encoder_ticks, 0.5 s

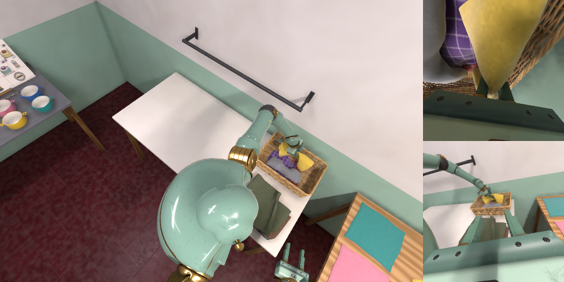R joints 61 40 -77 114 -70 27 -63, 384 48 344, 0 98 -21, 100 0 1, 48. L joints 25 87 -69 76 -82 15 -40, 355 669 106, 49 15 -86, 25 92 30, 18. Torso joints 426. Base. Camera 43 -168 1288, -17 49 -86, 91 42 6
2737,2500,1172,3340,1257,2359,1333,48,2333,3039,1263,2909,1118,2218,1590,18,426,0,0,2048

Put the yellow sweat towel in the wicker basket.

2737,2500,1172,3340,1257,2359,1333,48,2329,3033,1258,2916,1100,2210,1617,10,426,0,0,2048
